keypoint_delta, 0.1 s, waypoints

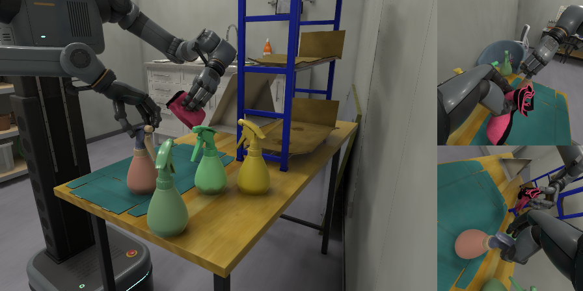R -209 231 779, 34 90 -26, 61 0 79, 40, tips 17 18 124, 26 75 125, 6 75 125, -15 75 121. L -100 194 928, -63 77 -11, -19 -1 98, 6, tips 12 -27 123, 24 -48 124, 6 -50 126, -12 -46 120. Base. Camera 413, 0 34 94, 100 1 0

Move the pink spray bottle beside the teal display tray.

R500454500498500496503500503t500499500i500500501m500500500r500500500 L500500501502501494500501505t509465485i498521490m500514492r501502499 B500500500
